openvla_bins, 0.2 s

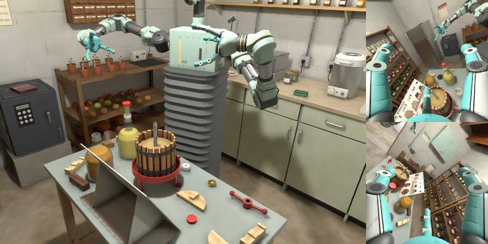R -428 -373 1344, 55 44 -71, -78 -5 -63, 137, tips 0 -77 147, 66 38 147, -66 38 147. L 64 -305 1024, -92 -12 37, 38 -48 79, 142, tips 0 82 147, 71 -41 147, -71 -41 147. Base. Camera 806, 2 -90 -43

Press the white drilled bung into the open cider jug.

132 149 125 133 109 137 215 128 131 128 124 126 128 132 126 128 128 128 128 128 128 128 255 128 128 128 128 128 128 128 128 128 128 128 128
